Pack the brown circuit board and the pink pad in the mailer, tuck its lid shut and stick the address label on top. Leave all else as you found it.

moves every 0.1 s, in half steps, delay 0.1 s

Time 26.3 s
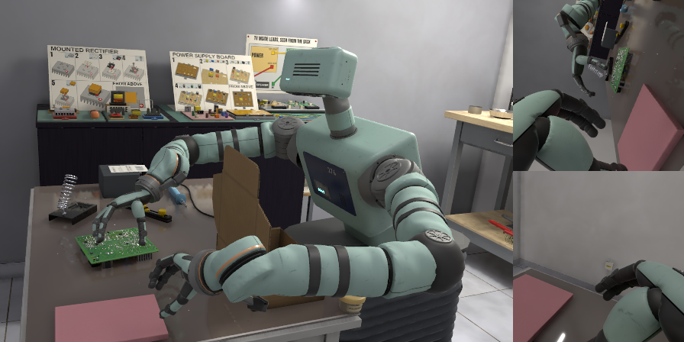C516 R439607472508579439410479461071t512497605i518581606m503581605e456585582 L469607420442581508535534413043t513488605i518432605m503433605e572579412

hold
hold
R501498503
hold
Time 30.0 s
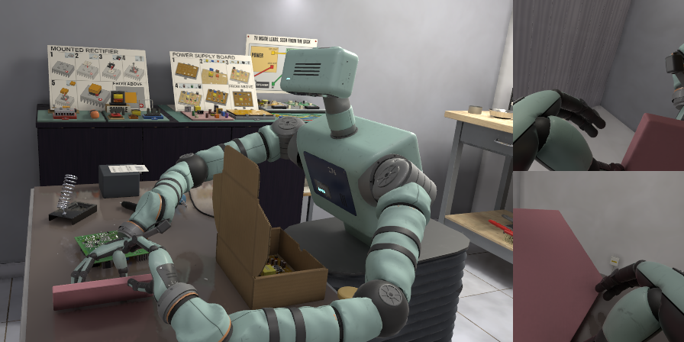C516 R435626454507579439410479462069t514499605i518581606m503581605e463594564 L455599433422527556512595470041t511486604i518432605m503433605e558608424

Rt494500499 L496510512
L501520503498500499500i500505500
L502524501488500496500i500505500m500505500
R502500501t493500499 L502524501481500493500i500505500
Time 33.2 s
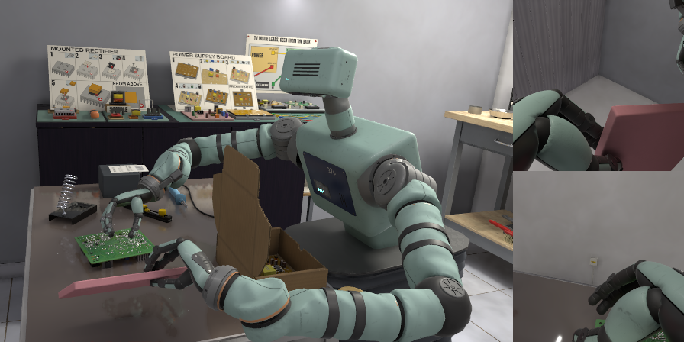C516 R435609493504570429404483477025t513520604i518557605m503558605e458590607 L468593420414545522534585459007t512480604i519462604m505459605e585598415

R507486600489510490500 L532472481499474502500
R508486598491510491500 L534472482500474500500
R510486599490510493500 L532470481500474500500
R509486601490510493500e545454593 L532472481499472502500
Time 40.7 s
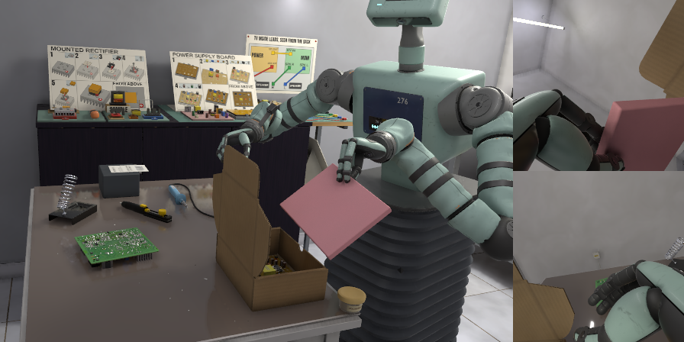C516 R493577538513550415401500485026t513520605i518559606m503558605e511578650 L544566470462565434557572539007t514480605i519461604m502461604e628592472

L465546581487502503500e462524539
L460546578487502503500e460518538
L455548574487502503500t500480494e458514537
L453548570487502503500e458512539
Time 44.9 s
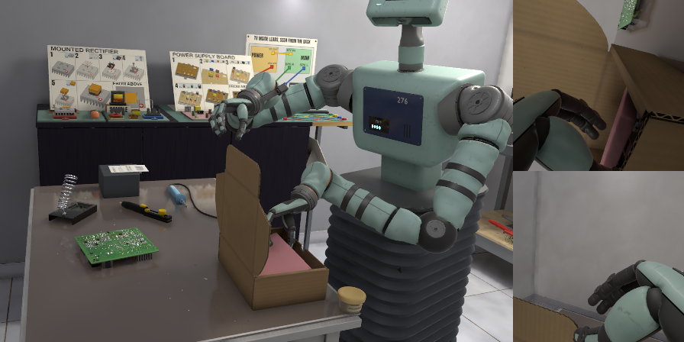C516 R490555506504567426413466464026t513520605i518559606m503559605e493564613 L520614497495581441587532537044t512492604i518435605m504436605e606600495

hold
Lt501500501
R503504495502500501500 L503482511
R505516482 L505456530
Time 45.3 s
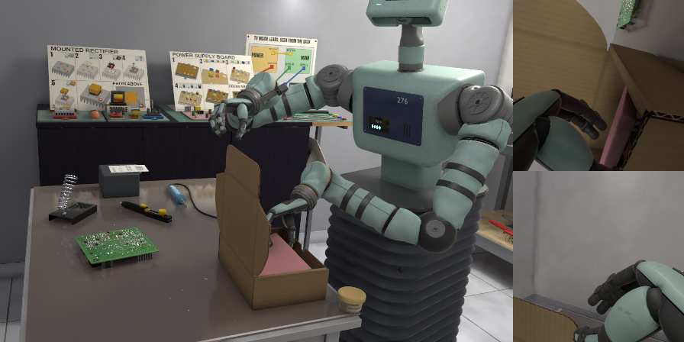C516 R490556505504567426413466464026t513520605i518559606m503559605e493565613 L520613497495581442587532538044t513492605i518436605m504436605e606600496

R507524474 L506448532t500493500i500505500m500505500
R505526473 L503462520t500490499
R504524475501500503500t500506500i500493500m500494500 L503468513t500489499i500505500
R505520478 L503462511t500496499i499505499m500503499e484496510
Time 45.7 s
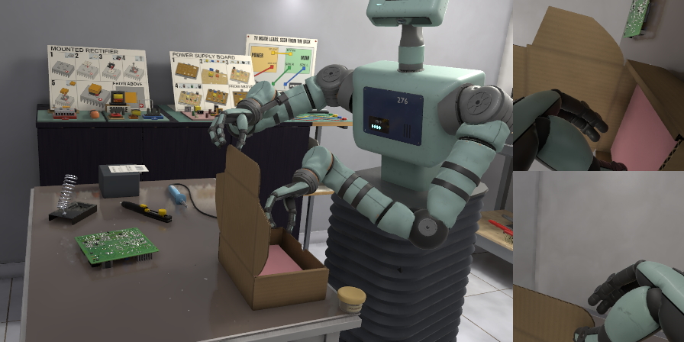C516 R490562500504568427413466464025t513521605i518558606m503558606e495568608 L521604503495581442587532538031t513484604i518440605m504441605e603601501

R506510485t500506500i500493500m500494500 L504458509t501488498i499511498m500506499e483494507
R504502493t500506500i500492500m500494500 L504458505t500498500i499500500m500501500
Rt500506500i500493500m500494500 L505466498504500502500t500493499i500503500m500502500
Rt500506499i500492499m500494499 L505478491509500505500t499503501i501495501m500497501
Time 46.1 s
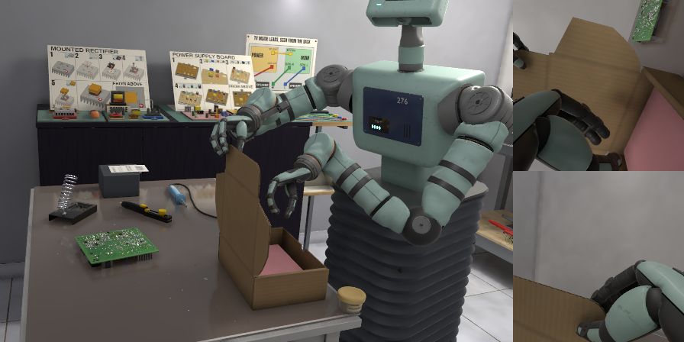C516 R490563498503568427414465464008t513528605i518548606m503550606e495569606 L521596504495582443587532538021t513477604i517445605m504444605e601600503

Rt500506500i500493499m500494500 L506488485512500506500
Ri500497500m500494500 L506492479515500506500
Rt500500499i500498499m500495500 L508492475515500506500i500498500
Rt501513495i499489496m501498498 L507492477512500506500
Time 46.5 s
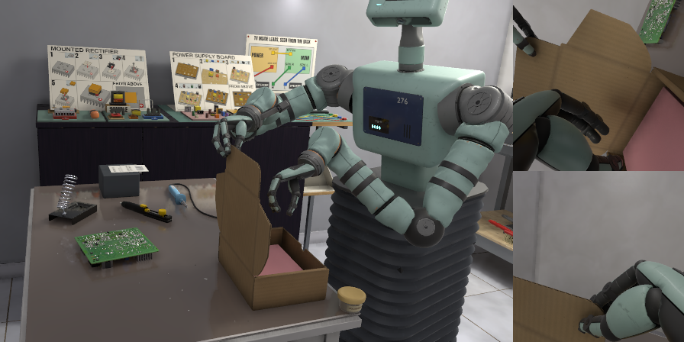C516 R490563498504568427414465464001t513530606i518545606m503543606e495569606 L522595500491587452586531541025t513480604i518442605m504442605e603600501

R506498501498500504500t503525488i498482491m501495496 L507492477512500506500
R512500504495502511500t504535481i497478488m501493494 L508492475513500505500
R517500506493502519500m500494496 L507490477513502505500e510496476
R520502508488500528500i497477488 L507490477512502506500e510492467
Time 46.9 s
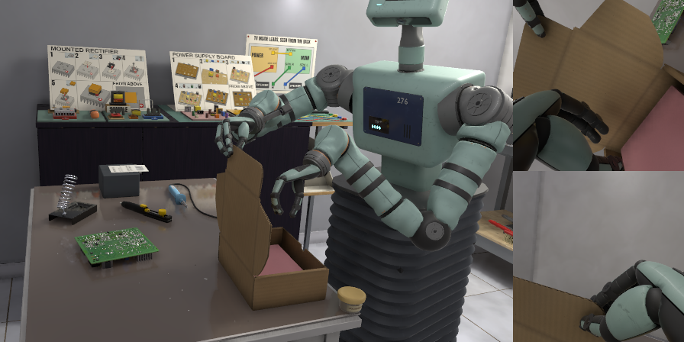C516 R492564498499566425415460465000t514533604i518543606m504542603e496571607 L523594495488591460585530544026t513480604i518441605m504441605e605601499

R524506510485498533500t503531483m500493496 L507492477514500507500e511492470
R526510511486500536500i497476487 L506492476515500506500e510492471
R522514509487500534500 L506492476513500505500e511492474
R520520508487500534500 L506492476513500505500e513496480
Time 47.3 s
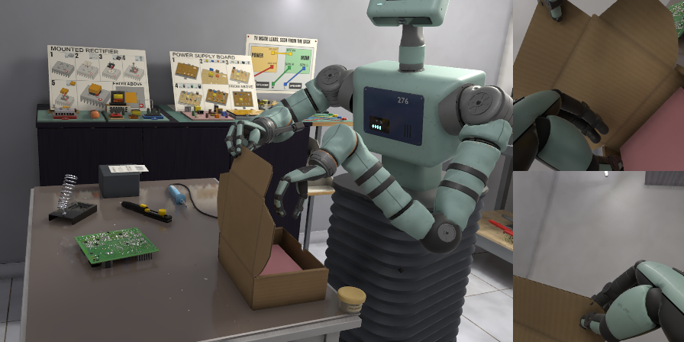C516 R497565500483555418430435471000t514534604i518544606m502541603e501579611 L524592490483594472584529547026t513480604i518441605m504441605e609599492

R517526506484500535500 L506492476513502505500
R512532506485500533500e522532518 L506492476513502505500
R509536505487500534500e521526515 L504494475512500506500
R504536502487502534500e522526514 L504494475512500506500
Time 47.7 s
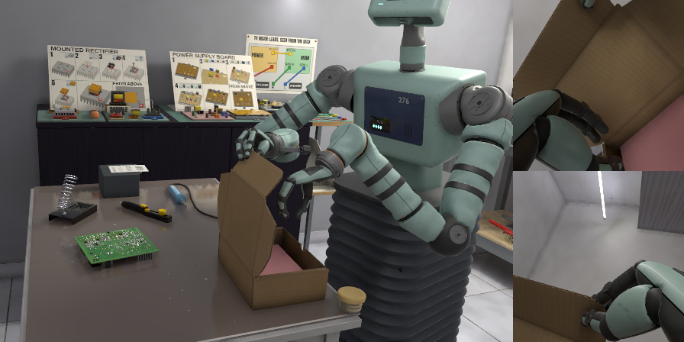C516 R500568502472541413447418478000t515536603i518545606m502544604e505584614 L525591485480596481583527548026t513480604i518441605m504441605e611599489

R504534502487500534500e520522510 L505492478515500506500
R501534503488500532500e517518506 L505492478515500506500
R499534502488500532500e513514502 L505492478513500505500
R497532501488500532500t505529483i497477488m503487494e509508496 L505492478513502505500
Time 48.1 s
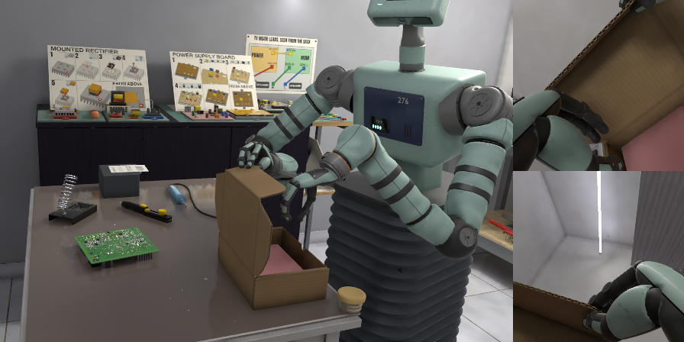C516 R501573502463523410470405488000t512535604i518544606m502547605e509588617 L526590480476597491582525551026t513480604i518441605m504441605e614599486

R496532500488500532500e503504490 L506492476512502506500
R492530498488500532500 L506492476512500506500
R490526497488498532500t506530482i497478488m497486492 L505492478513500505500
R489524495488498532500 L505492478513500505500
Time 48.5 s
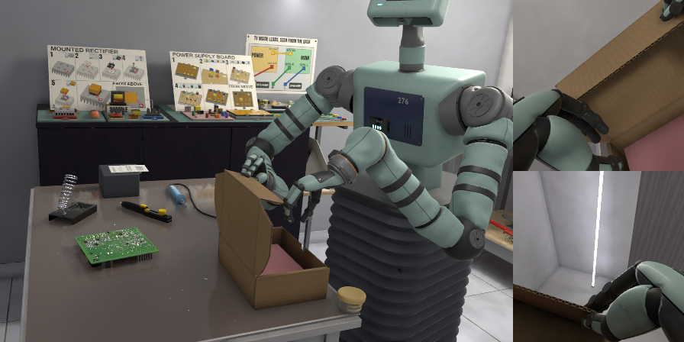C516 R500579501460501408499400500000t512535604i518544606m507548606e509589614 L527589474471596503581523553026t513480604i518441605m504441605e617598483

R493518496493500519500t504516493i498488495m498492496 L507494477513500505500
R499506502505500496500t502500500i501500500m506497499 L506494476515502506500
R504494506512500477500t502499500i501501500m507498499 L505492478514502507500
R506480505514502469500t502498500i501501500m504499499 L506492479512500506500
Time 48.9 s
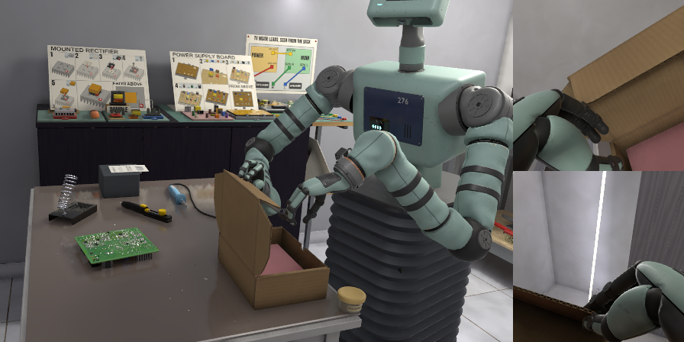C516 R499580501460499408501400500001t511533604i519546606m507549606e509589613 L528588470467594514581520555026t513480604i518441605m504441605e619597481

R507470504515502467500t501498500i500501500m501501500 L507492477513500505500
R505468503516500465500t501497500i500503500m501502500 L507492477513500505500
R502466501514500464500t500492500i500511499m499508499 L506492479512500506500
R498466499513500466500t500489500i500513497m498509499e496496498 L506494479512502506500
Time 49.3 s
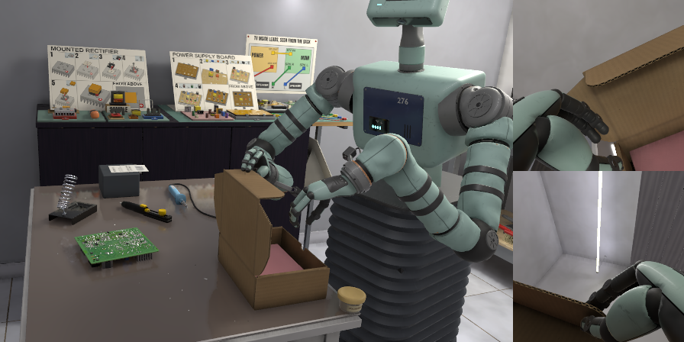C516 R500574502462520410475404489008t512530604i519550606m509552606e511591617 L529586465464590523580518557026t513480604i518441605m504441605e621597479

R504470506510500476500i499516497m496507499 L506494476515502506500
R510478521505500489500i499506499m497503500 L506492476515500506500
R515484537t501497500i499500501m497500500 L506492479513500505500
R517482549 L508492480512500506500
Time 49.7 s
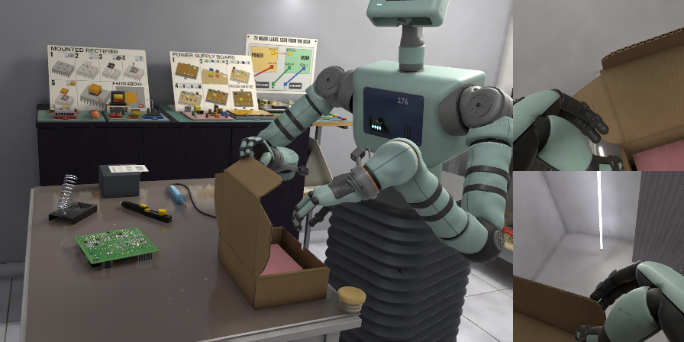C516 R502570504465529411464408484026t512522604i518562604m505559605e510590618 L530586460461586532580515558026t513480604i518441605m504441605e622596477

R512486547499500493500 L506492479512500506500
R499494533501502480500 L506494479513500505500
R486502522501502471500e502498514 L505494478513500505500
R481506515501502467500e500496509 L506494476515502506500
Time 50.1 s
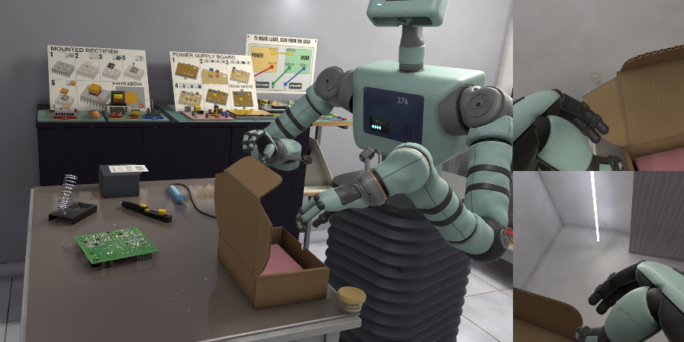C516 R502569514469534411452414484025t513520604i518559605m504558605e511589627 L531584455457580542580512559026t513480604i518441605m504441605e623594475

R477506510502502465500 L507494477515502506500
R478508509503502463500 L506492479512500506500
R477508510503502463500 L506492479512500506500
R477506510503502463500 L506494479513500505500
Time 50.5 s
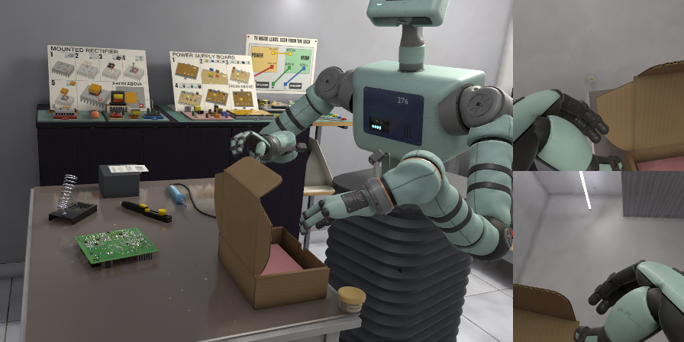C516 R497572516479543412430431483025t513520604i518559605m504558605e511589629 L532583449454573551580509559026t513480604i518441605m504441605e624593473

R477506510503504463500e492490503 L506494479513500505500
R477508510501504462500e489488503 L506492479512500506500
R477508510500502464500 L506492479512500506500
R477508510502502465500 L506494479513500505500
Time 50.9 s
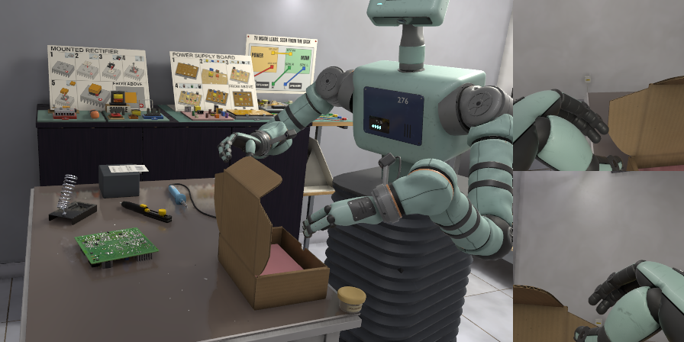C516 R492574518490548413413453484025t513520604i518559605m504558605e509587630 L533582445452565558580506560026t513480604i518441605m504441605e624591472

R477508510503502463500 L506492479515500506500
R477508510503502463500 L506494480514500507500
R477508510503502463500 L506494480512502506500
R477506510503502463500e478474507 L506494479513502505500
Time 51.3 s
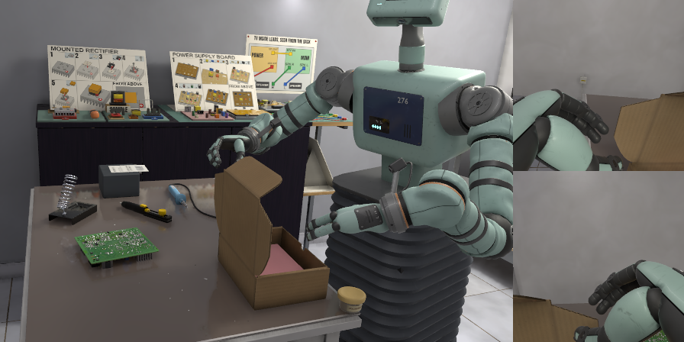C516 R487577520503551414403480485025t513520604i518559605m504558605e507584631 L534581440450556566580503559026t513480604i518441605m504441605e623590470

R479506510502502470500 L506494480512500504500
R482506509503502477500 L504494484510500503500
R490502506501500485500 L503494490505500503500
L504496497
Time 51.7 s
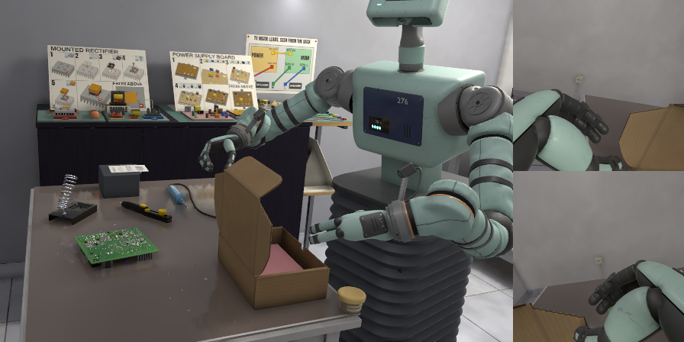C516 R483578521512550414401499485025t513520604i518559605m504558605e504580633 L534580436449550570581500559026t513480604i518441605m504441605e622588468

hold
hold
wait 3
R501496503 L500496504
hold
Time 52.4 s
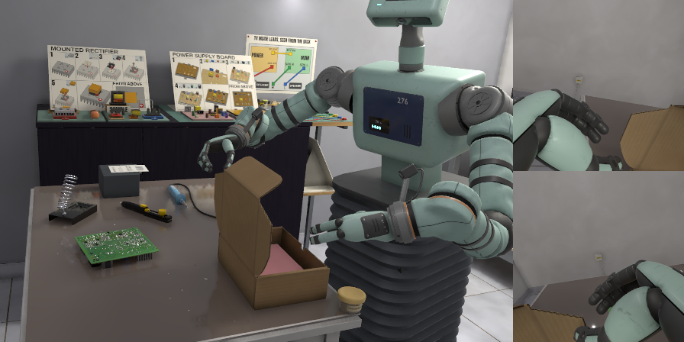C516 R483578521512550414401499485025t513520604i518559605m504558605e504579633 L534580436448550570581501559026t513480604i518441605m504441605e623588468

hold
hold
R502502496 L482496504
R504506488 L460494509
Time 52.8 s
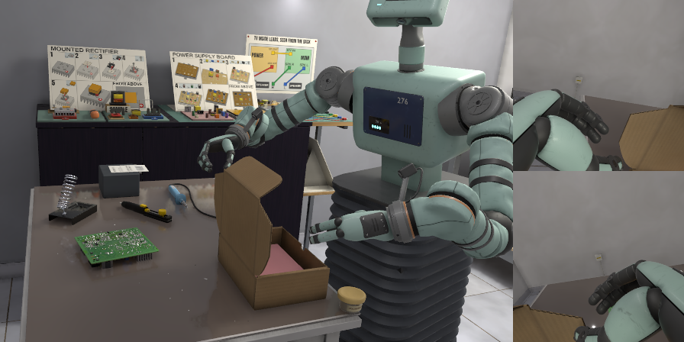C516 R483579521512550414401499485025t513520604i518559605m504558605e504580633 L533580437449550570581501559026t513480604i518441605m504441605e621588468

R505510482501502498500 L439492514
R506512479 L427494519501500498500
R505514478 L428502531e443488515
R506512479 L437512540498500499500e451500526
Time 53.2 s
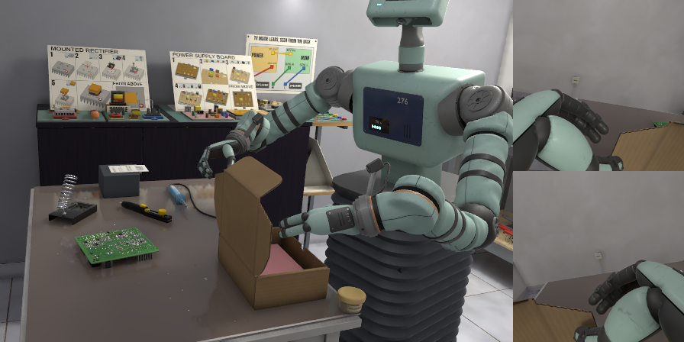C516 R484582516512551415401500486025t513520604i518559605m504558605e505583628 L518580441449550571581499559026t513480605i518441605m504441605e610585470

R506508483 L457516541
R505504487 L475516532
R504500493 L490508520
L499502506
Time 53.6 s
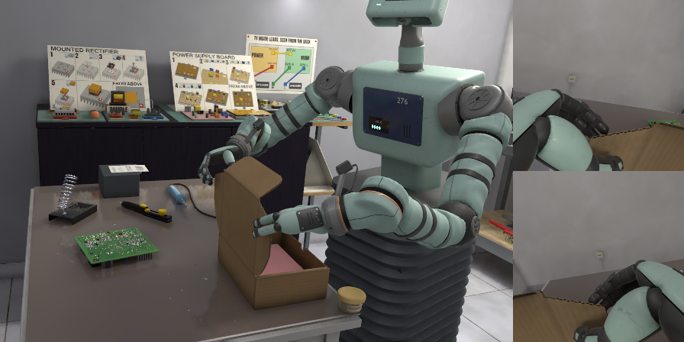C516 R484584513512550415401500486025t513520604i518559605m504558605e506584625 L511584447449550570581500559026t513480604i518441605m504441605e606587474

hold
R501498503t500501500i500498500m500498500 Lt500497500i500502500m500503500
Rt500504500i500496500m500496500 Lt500494500i500504500m500505500
Ri500496500m500496500 Lm500506500
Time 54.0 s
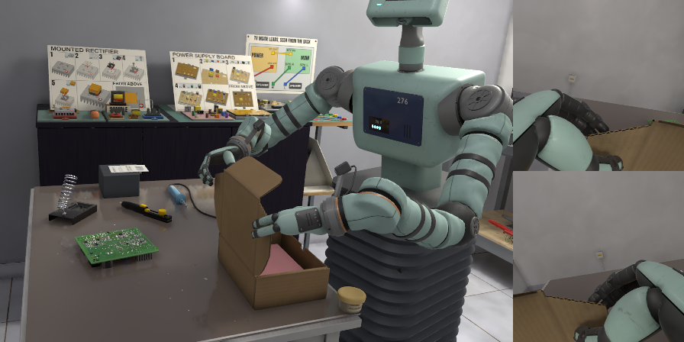C516 R484584513512550415401500486024t513521604i518558605m504557605e506584625 L511584447449550570581500559024t513479605i518442605m504443606e606587474

Ri500496500m500496500 Lt500495500i500504500m500506500
Rt500503500i500496500m500496500 Lt500496500i500504500m500506500
Ri500496500m500496500 Lt500496500i500504500m500506500
Rt500503500i500496500m500496500 Lt500496500i500504500m500506500
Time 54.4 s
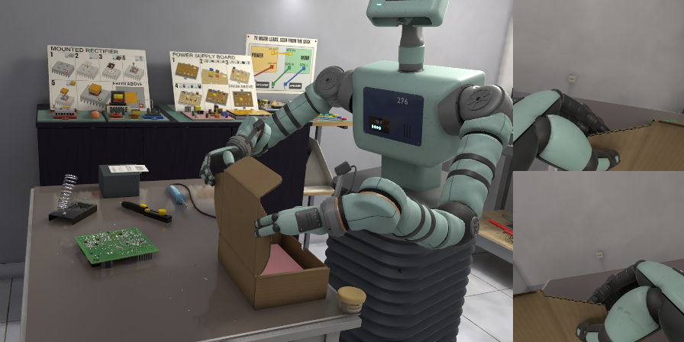C516 R484584513512551415401500486014t513525604i518552605m504552605e506584625 L511584447449550570581500559010t513472605i518448605m504451606e606587474

Ri500495500m500496500 Lt500495500i500504500m500506500
Rt499503500i500495500m500496500 Lt500495500i500504500m500506499
Rt499503500i500495500m500495500 Lt500497500i500505500m500502499
Ri500495500m500501500 Lt500500499i500505500
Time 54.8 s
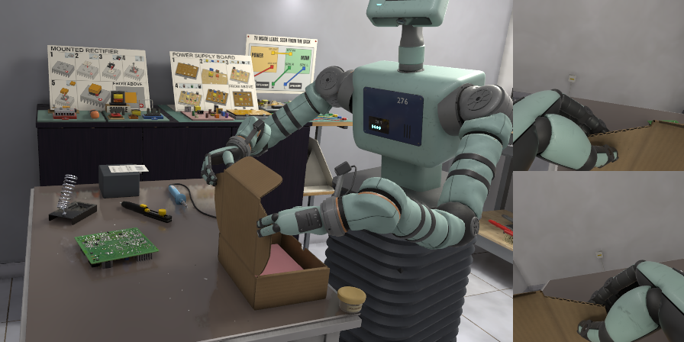C516 R484584513512551415401500486007t513528604i518547605m504548605e506584625 L511584447449550570581500559003t513469605i518452605m504455606e606587474

Rt500503501i500495500m500501500 Li500505500
Rt500503501i500496500 Lt500492498i500503499m500503499
Rt500504500i500499499 Lt502479493i499510495m500507497
Rt500506500 Lt504469485i498516490m501511494
